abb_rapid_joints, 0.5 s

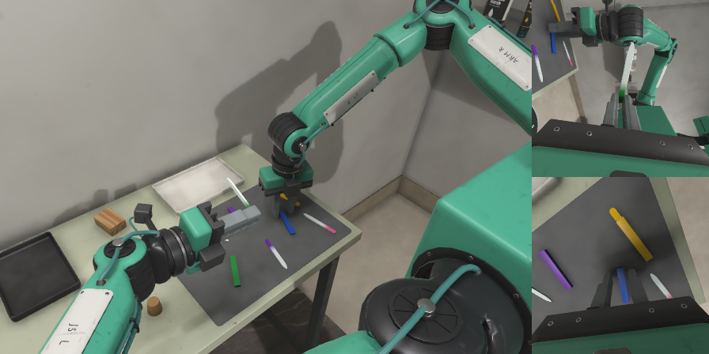R joints 109 6 -125 99 -73 57 98, 516 33 24, 0 -1 -100, -28 -96 1, 27. L joints 82 89 -96 129 -5 48 -23, 388 221 214, 1 -100 -8, -22 -8 97, 8. Torso joints 554. Camera 16 495 684, 60 -48 -64, -60 -80 5
T_ROB_R: MoveAbsJ [109.3,5.7,-124.7,98.8,-72.6,56.6,97.8], vmax, fine, tool0;
T_ROB_R: g_MoveTo 26.9;
T_ROB_L: MoveAbsJ [81.8,89.1,-96.1,129.3,-5.4,48.0,-23.4], vmax, fine, tool0;
T_ROB_L: g_MoveTo 8.0;
Set_torso [553.7];

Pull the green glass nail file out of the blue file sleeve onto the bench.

T_ROB_R: MoveAbsJ [116.2,16.1,-123.7,105.5,-69.5,60.5,92.4], vmax, fine, tool0;
T_ROB_L: MoveAbsJ [103.3,65.2,-110.8,124.3,-49.4,32.0,33.5], vmax, fine, tool0;
T_ROB_L: g_MoveTo 0.0;
Set_torso [555.2];
